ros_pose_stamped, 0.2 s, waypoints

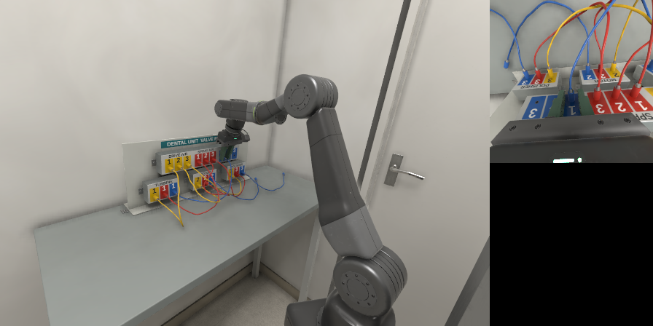R 672 247 1011, 27 16 -95, -54 84 0, 24. Base. Camera -253 387 1298, 92 -23 -31, -22 -97 8
pose: {position: {x: 0.6723, y: 0.2473, z: 1.0115}, orientation: {x: -0.276, y: 0.948, z: 0.042, w: 0.153}}
gripper: {position: 0.0245}
base: {forward: 0.0000, left: 0.0000, turn_left: 0.000}

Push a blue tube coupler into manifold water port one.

pose: {position: {x: 0.6719, y: 0.2466, z: 1.0118}, orientation: {x: -0.276, y: 0.948, z: 0.043, w: 0.152}}
